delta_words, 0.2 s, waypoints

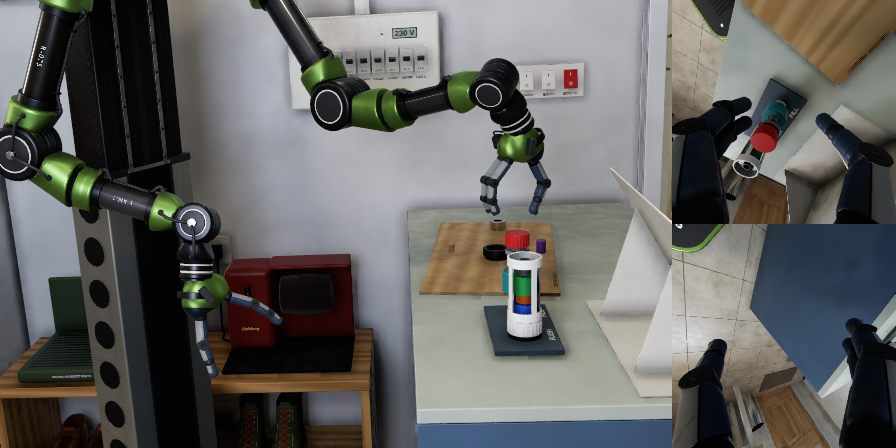R -203 623 1535, 55 83 -4, 78 -50 38, 126, tips 0 -75 146, 12 74 147, -12 74 147. L 312 421 1650, -14 99 -6, 93 15 33, 71, tips 0 45 145, 12 -43 146, -12 -43 146. Base. Camera 1500, -1 26 97, 100 5 0

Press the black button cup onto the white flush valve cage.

R right 0 tipaway 0t500500500i500500500m500500500 L right 5 down 10 away 73 tipaway 1 cw 2 tipright 3 open 1t500500500i500500500m500500500 B500500500
